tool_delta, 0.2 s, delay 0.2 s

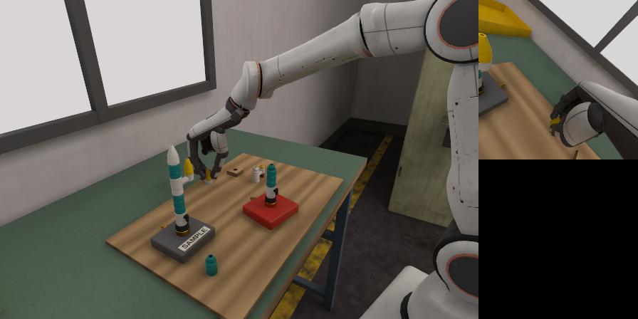R -93 389 728, -1 100 -1, -95 0 32, 5, tips 22 54 176, 34 83 178, 9 79 177, -14 58 81, -31 59 74. Camera 1290, -1 43 90, 100 2 0

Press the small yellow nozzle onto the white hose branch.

R418427472501499554495t503526490i497485495m499488494r500502499l500500499
